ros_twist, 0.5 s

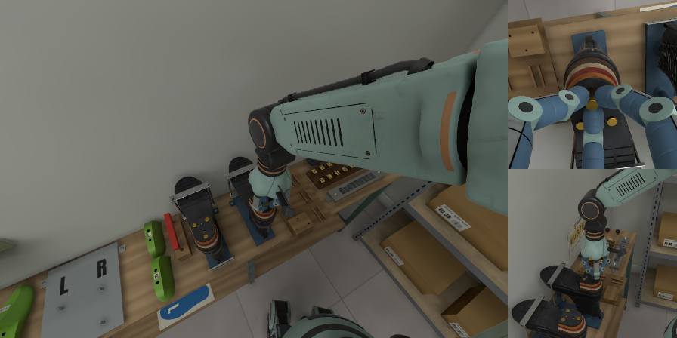R 284 220 1055, -5 0 -100, 5 100 0, 7, tips 0 -12 147, 10 5 147, -9 6 146. Base. Camera 45 221 1519, 59 9 -80, 14 -99 0

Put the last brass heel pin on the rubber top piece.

twist: {linear: {x: 0.000, y: 0.000, z: 0.000}, angular: {x: 0.00, y: 0.00, z: 0.00}}
gripper: {position: 0.014}
thumb: {thumb_x: 0.000, thumb_y: -0.019, thumb_z: 0.005}
index: {index_x: 0.021, index_y: 0.013, index_z: 0.008}
middle: {middle_x: -0.017, middle_y: 0.011, middle_z: 0.005}
cmd_vel: {linear: {x: 0.000, y: 0.000}, angular: {z: 0.000}}
